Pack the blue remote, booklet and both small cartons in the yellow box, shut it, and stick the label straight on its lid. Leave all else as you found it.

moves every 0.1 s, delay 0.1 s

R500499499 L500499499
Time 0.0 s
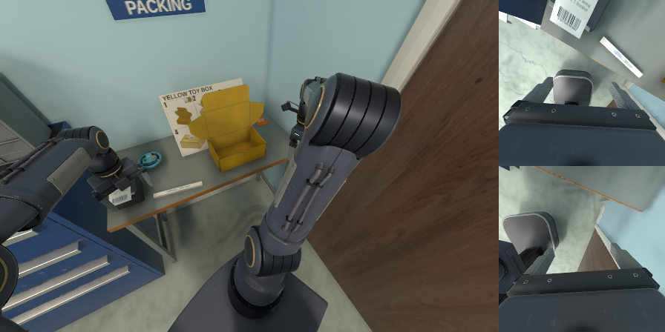C549 R544620374500600500562500579110e531534301 L403627326500600500561500579110e421551252

R500497499 L500497499
R500493499e500494500 L500493499e500494500
R500486498e500486500 L500486498e500486500
R500479498e500480500 L500480498e500480500
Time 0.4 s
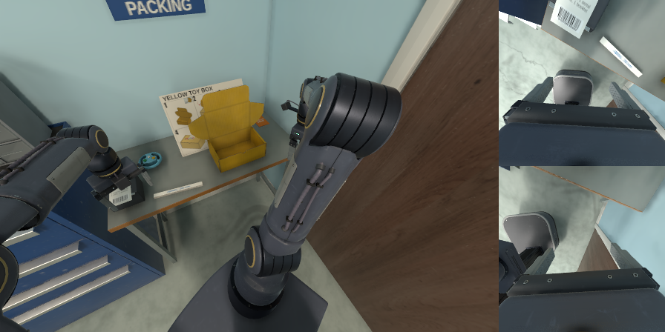C549 R544620374500600500562500579110e531535301 L403626326500600500561500579110e421552252

R500474498e500478499 L500475499e500478500
R501472499e500478499 L500472499e500478500
R501474499e500478500 L500474499e500478500
R500477499e500478501 L501477498e500478500
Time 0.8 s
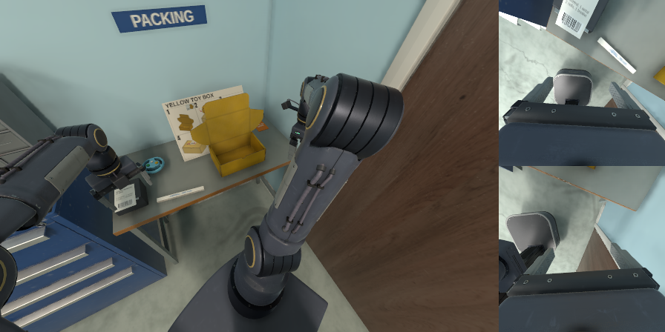C549 R544618374500600500562500579110e531535301 L403625326500600500561500579110e421552251

R500478499e500478501 L501478499e500478501
R500478499e499478501 L500478499e500479501
R500478499e499478501 L500478499e500479501
R500476498e500478500 L500477498e500478500
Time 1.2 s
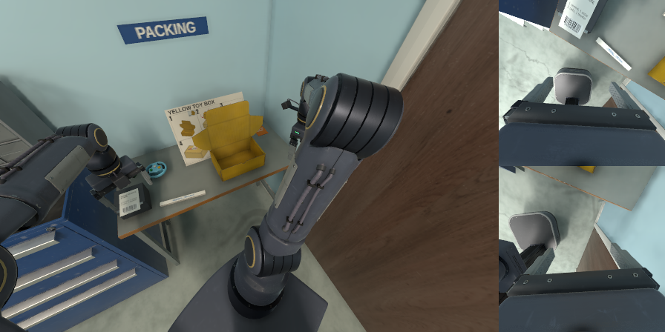C549 R544618374500600500562500579110e531535301 L403625326500600500561500579110e421552251

R500477498e500478500 L500477498e500478500
R500477498e500478500 L500478498e500478500
R500478499e500478501 L500478499e500478501
R500477499e500478501 L500478499e500478501
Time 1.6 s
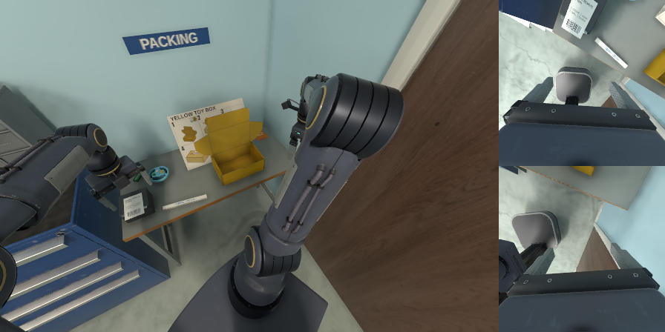C549 R544618373500600500562500579110e531535301 L403625326500600500561500579110e421552251

R500479499e499478501 L500479498e500479501
R500482498e499479502 L500482498e500479501
R500488498e499483503 L500487499e500483501
hold
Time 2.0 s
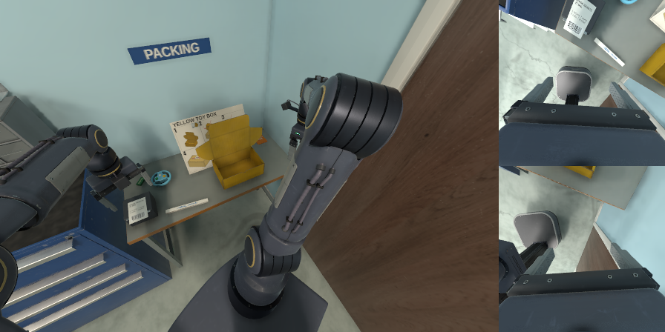C549 R544620374500600500562500579110e531535301 L403626326500600500561500579110e421552251

hold
L500499498
hold
hold
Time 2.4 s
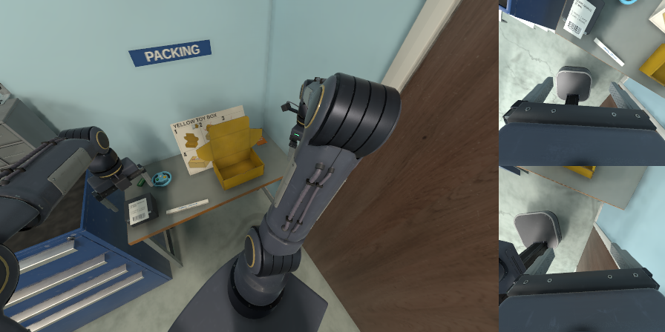C549 R544620373500600500562500579110e531534301 L403627326500600500561500579110e421551252

R493500496 L494503498
R483503493 L487508497
R469507489 L476516496
R459511485 L469521495
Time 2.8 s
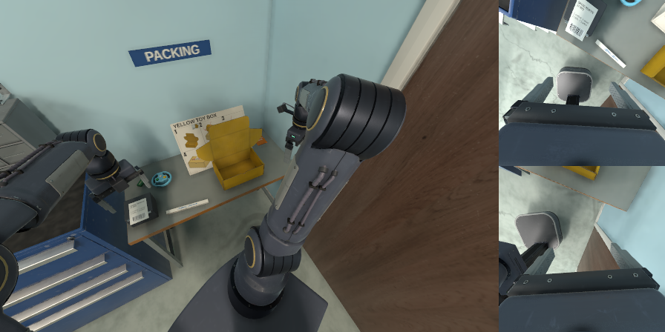C549 R539622372500600500562500579110e531534300 L400629325500600500561500579110e420552252

R449514482 L464525494
R444515481 L466524494
R442515480 L473518496
R443515480 L482512497
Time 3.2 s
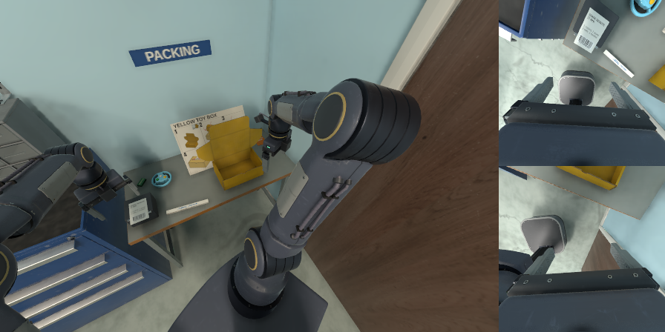C549 R518628365500600500562500579110e533534297 L386640324500600499561500579110e413557254

R448514481 L491505498
R455513483
R464510487
R476506491
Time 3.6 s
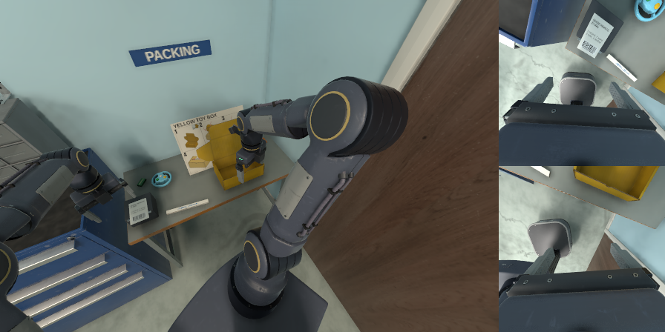C549 R498634358501600500562500579110e533534300 L382642323500600500561500579110e411559254

R488502495
R496500497
hold
hold
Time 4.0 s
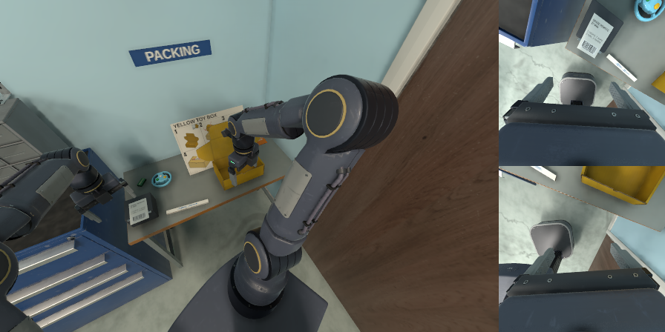C549 R493635357500600500562500579110e531534303 L382642323500600500561500579110e411559254

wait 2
R501498498 L500499498
L500499497
hold
R500499498
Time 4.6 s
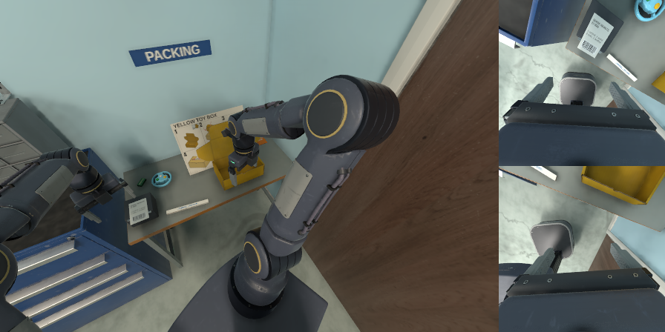C549 R493635356500600500562500579110e532534302 L382642323500600500561500579110e411559254

L501499499
hold
B502498498
B508493493
B517486485
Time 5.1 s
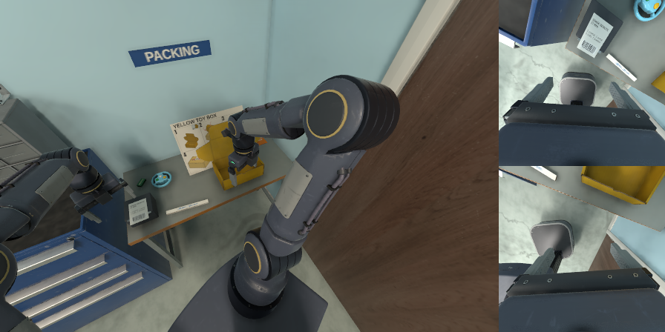C549 R493635357500600500562500579110e532534303 L382641324500600500561500579110e411559255

B526478477
L500500501 B534470469
B541464463
B545460459
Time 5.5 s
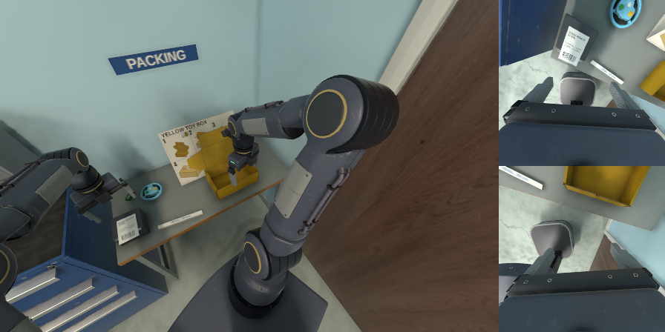C549 R493635357500600500562500579110e531534301 L382642323500600500561500579110e411559251

B549456456
B550454454
B550454454
B550455454
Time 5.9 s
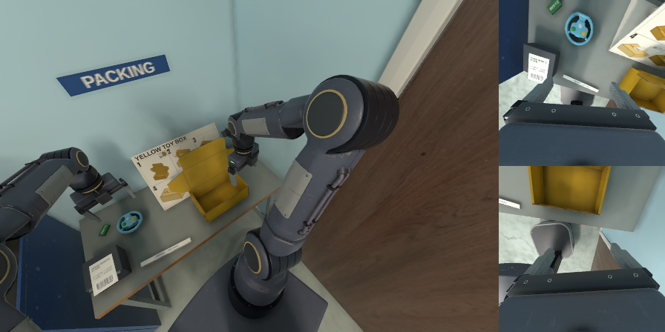C549 R493635356500600500562500579110e531534299 L382642323500600500561500579110e412559249

B546459458
B542463462
B535469468
R501498496 B528475474
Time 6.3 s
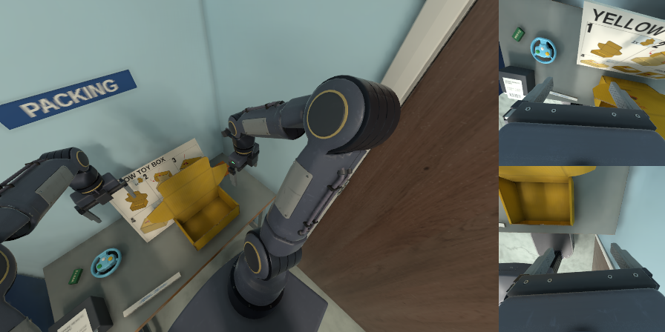C549 R493635356500600500562500579110e532534299 L383642323500600499561500579110e412559250

B519483483
B510491491
hold
hold
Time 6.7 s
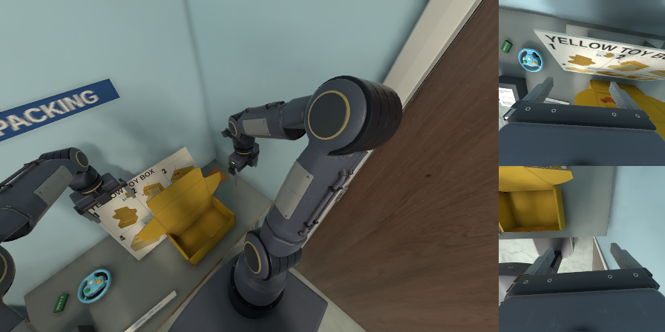C549 R493635355500600500562500579110e532534301 L382642322500600499561500579110e411559252

hold
hold
hold
hold
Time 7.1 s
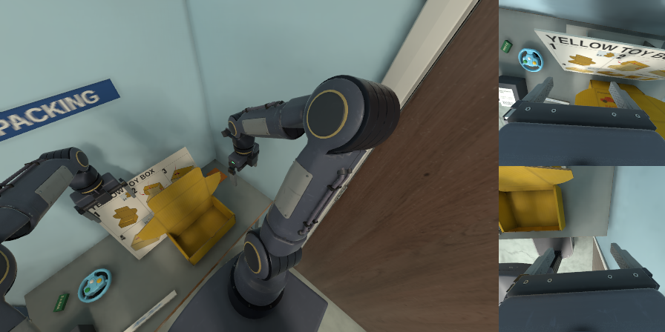C549 R493635356500600500562500579110e532534302 L382642323500600500561500579110e411559254

hold
R495500505 L496502492500499500500
R488500513 L491506484500497501495
R479501523 L484512473501493501500
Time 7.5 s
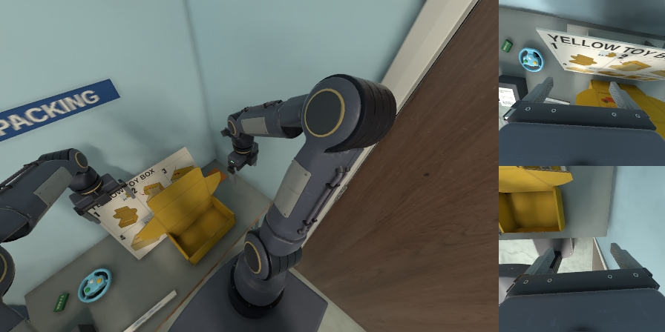C549 R492635358500600500562500579110e531534303 L381642321500600499560500580110e411559254

R472502531500500500495 L479516464501490502479
R466504538 L473520456501487503500
R463506543501501500490 L470522452501484503476
R463510544 L467524453501482503500
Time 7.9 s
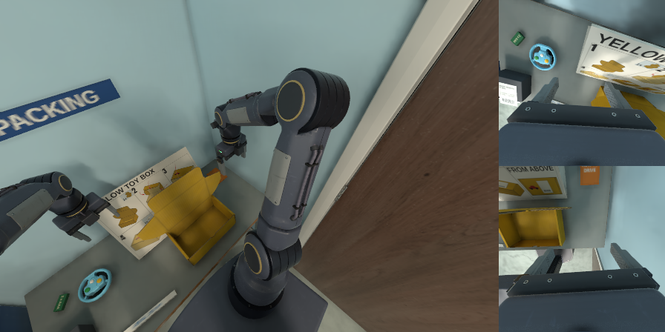C549 R480637372500600499562501579105e523538317 L372650306496600500548501588082e408555246

R463516544501501500494 L465525455501481504494
R465525541 L462527457501481504500
R469532538501502501500 L461527459501481504500
R475540532 L461528461501481504500
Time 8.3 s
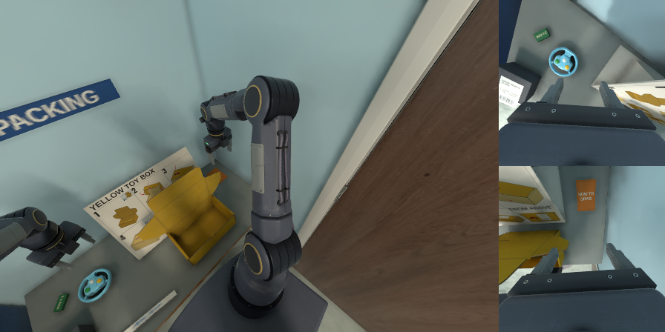C549 R465645390501600499563500578094e509547334 L357661288491600500522502598070e403554240

R480547528 L461528462501481504500
R484553523501501500500 L460529462501481504500
R488554519501502500500 L461529464501483504500
R491551516 L463527466500486503500
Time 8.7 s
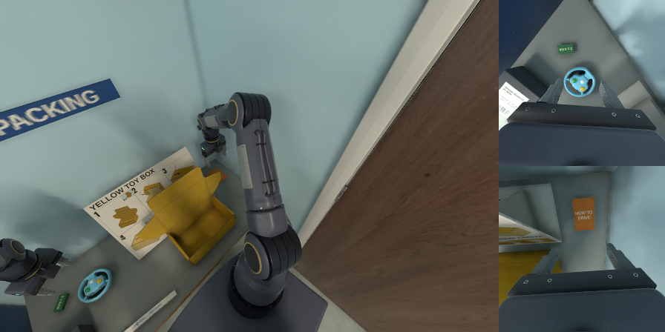C549 R456665401501600499564500576094e498562347 L341673273486599499495501600070e396560239

R493545514 L467524470500489503500
R494533510 L476518478501492502500
R496523506501501501500 L483513484501495501500
R498510503 L492505493500498501500
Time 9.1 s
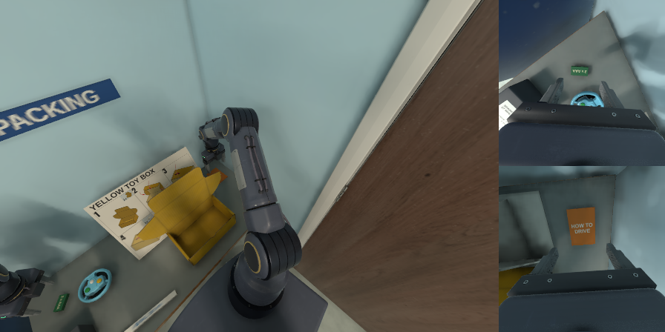C549 R453683406500600500565500576094e491576355 L329683262484599497480500598070e388568237

R501503501 L498501497
hold
hold
hold
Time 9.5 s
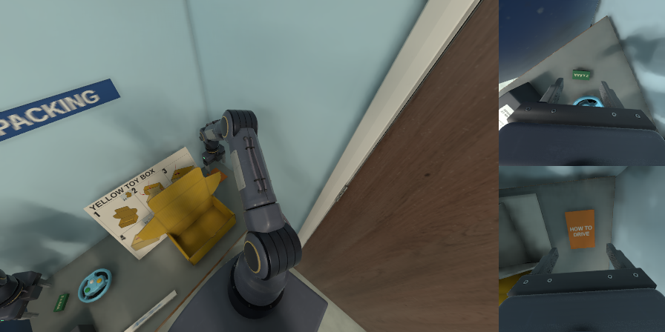C549 R453684407500600500566500575094e490579356 L327684261483598496479500598070e387570237

hold
L501499500
L501499501
R500499499
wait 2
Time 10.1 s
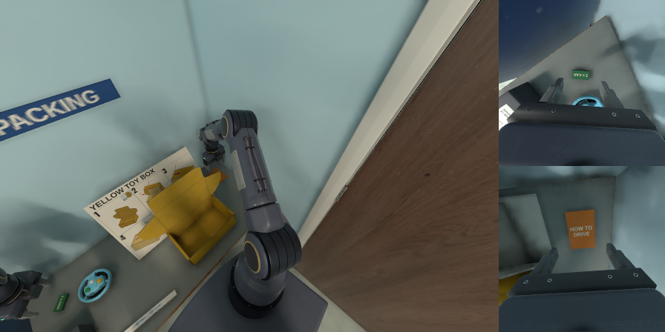C549 R453684407500600500566500575094e490579356 L328683261483598496479500598070e387570237

R501507498
R501517498
R502528498
R502533499500499499500
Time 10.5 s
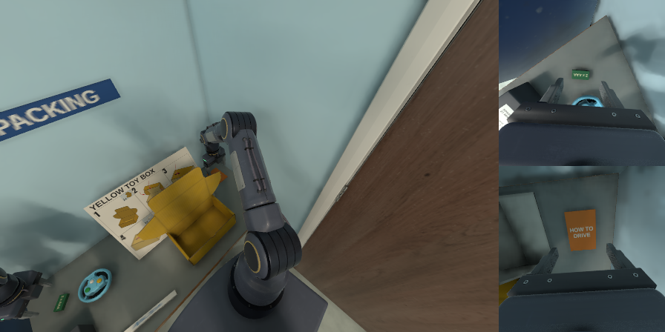C549 R453689407500600500566500575094e490581357 L328683261483598496479500598070e387570237

R502533498
R501529498500500500500
R501522499
R501515499
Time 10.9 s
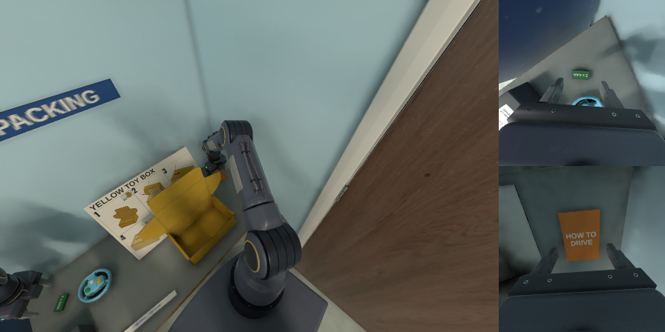C549 R453703406501600500565500576094e487590359 L328683261483598496479500598070e387570237

R500507499
hold
R500499499
R500499499500500500471
hold
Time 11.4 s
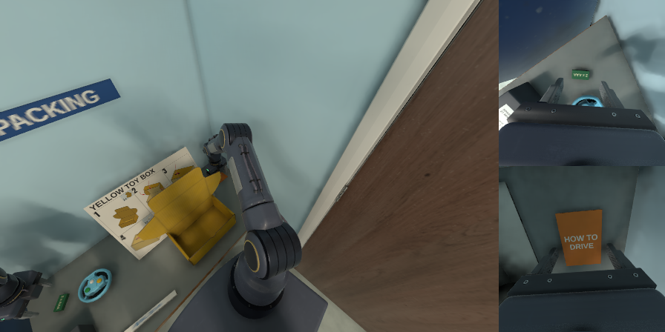C549 R453706406500600500565500576094e487593360 L328683261483598496479500598070e387570237

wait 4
R501499499500500500491
hold
hold
hold
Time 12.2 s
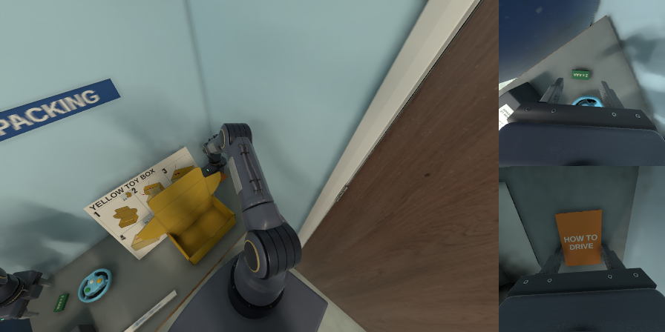C549 R453706406500600500565500576073e487593360 L328683261483598496479500598070e387570237

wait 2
R500489499
R501478499500499500500
R502462498501495500500
R504452496501492500500
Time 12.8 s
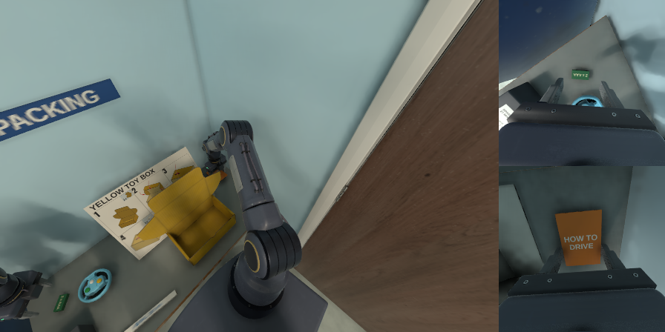C549 R453700406500600500565500576073e488590359 L328683261483598496479500598070e387570237

R508441494501488500500
R513439490500486500500
R518438487500484500500
R521440483500483500500e531459479
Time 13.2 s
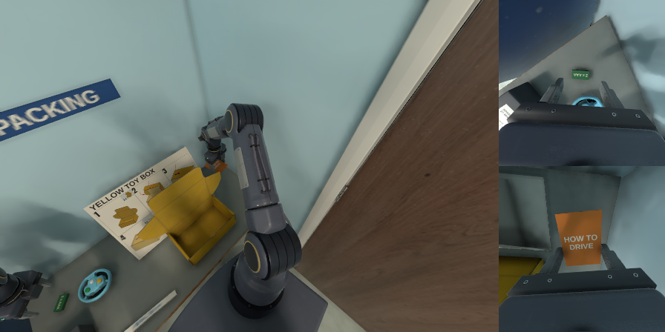C549 R457677404500600502550499586073e494573354 L328683261483598496479500598070e387570237

R523444479501482500500
R525447475501481500500
R526450470501480500500
R528453464501479499500
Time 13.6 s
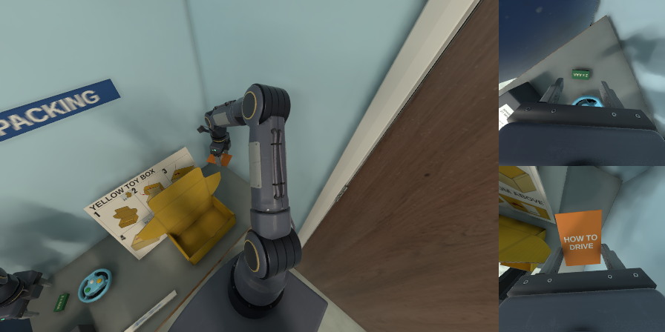C549 R467654395499600503526497597073e507555343 L328684261483598496479500598070e387570237

R525461456500479500500
R520470449500479500500
R511485442501478500500
R502499439501478500500
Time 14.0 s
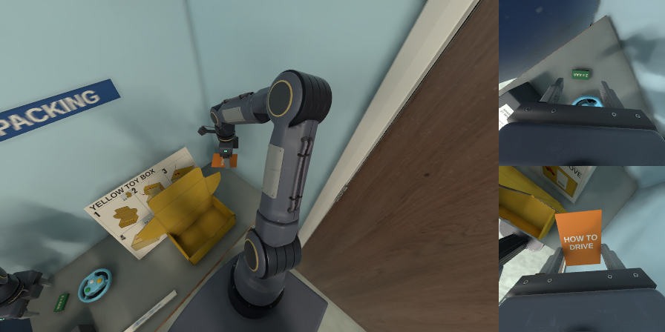C549 R476639377498600505496495600073e520542326 L327684261483598496479500598070e387570238

R493513440500479500500
R485523443500479500500
R478531450501480500500
R473536454501480500500
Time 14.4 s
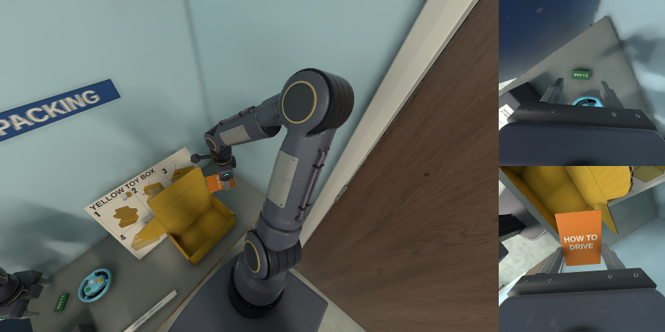C549 R472646353497600505466494594073e525537316 L327684261483598496479500598070e387570238

R468538461501481500500
R464539466501481500500
R460539470501482501500
R460538472501484501500
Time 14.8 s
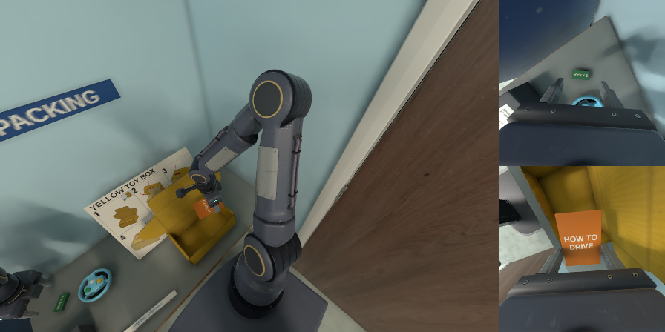C549 R456664336495600506439493579073e507544330 L327684261483598496479500598070e387570238

R460534473501486501500
R463530475501488501500
R472522480500492500500
R481514485500495500500
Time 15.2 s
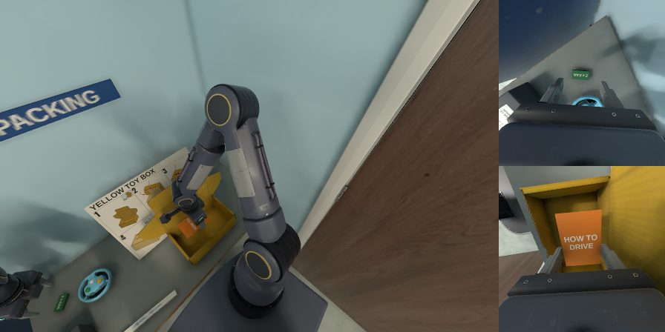C549 R442677327494600506427492567073e489551334 L328684261483598496479500598070e387570238

R491507492
R497502497500499501500
hold
hold
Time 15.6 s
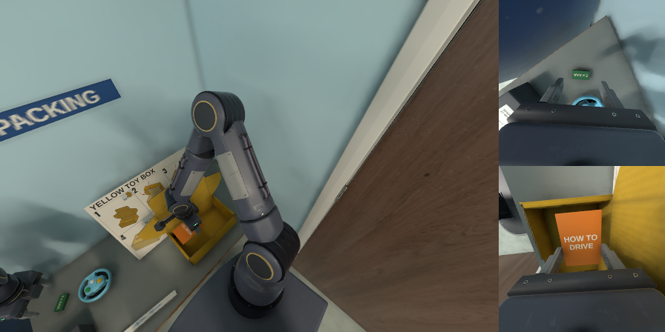C549 R439679324494600505425492565073e482554334 L328684261483598496479500598070e387570238

hold
hold
R501500501
hold
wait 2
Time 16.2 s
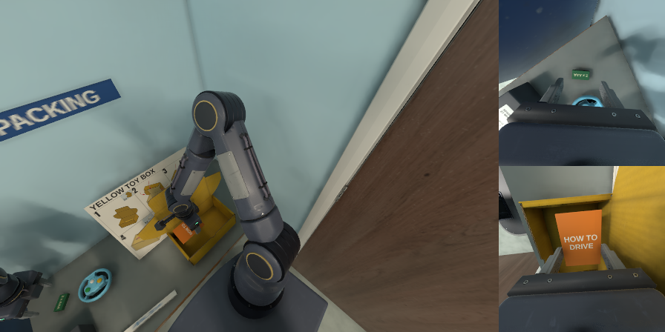C549 R439679324494600505425492565073e482554334 L328684261483598496479500598070e387570238

R501506500 L501508499
R500515500501500500500e488511504 L502517499
R500525500e479516504 L502528499501499500500
R500530500e473519502 L502533499
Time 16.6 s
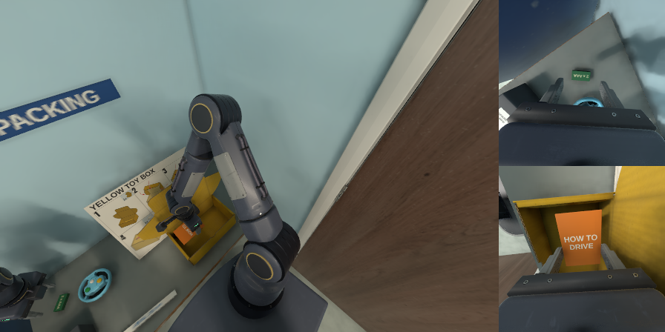C549 R438683325494600506425491565073e480556335 L328688261483598496479500598070e386572239

R501532500e470520499 L502533498
R501532500 L501529499500500500471
R501528499 L501522499
R501522499500500500512 L501515500
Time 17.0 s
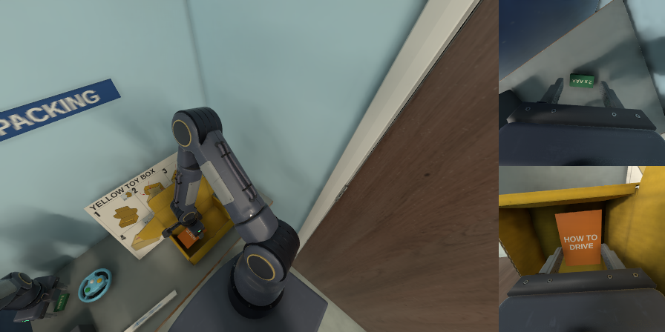C549 R439697325494600506425491565073e468564334 L328702261483599497478500598070e382581241

R501516500 L501507500
R501511500
hold
hold
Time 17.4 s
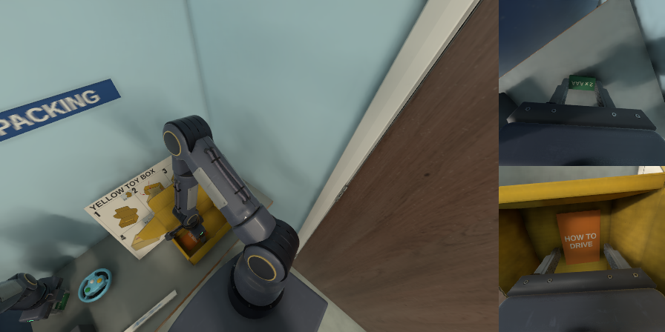C549 R438704325494600506425492565085e461570333 L328705261483599497478500598049e381585242

R501500500 L501500499500500500491
hold
hold
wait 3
R501491499 L501491499
